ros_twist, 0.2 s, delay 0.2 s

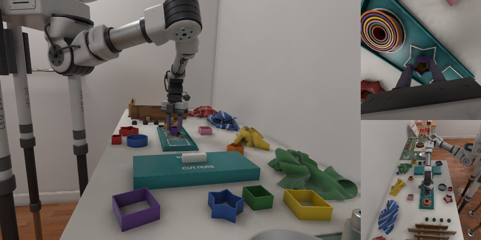R 493 294 43, 0 0 -100, 97 -23 0, 42. Base. Camera 716 -567 272, -22 95 -21, 97 23 4

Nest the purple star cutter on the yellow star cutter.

twist: {linear: {x: 0.000, y: 0.000, z: 0.000}, angular: {x: 0.00, y: 0.00, z: 0.00}}
gripper: {position: 0.052}
cmd_vel: {linear: {x: 0.000, y: 0.000}, angular: {z: 0.00}}
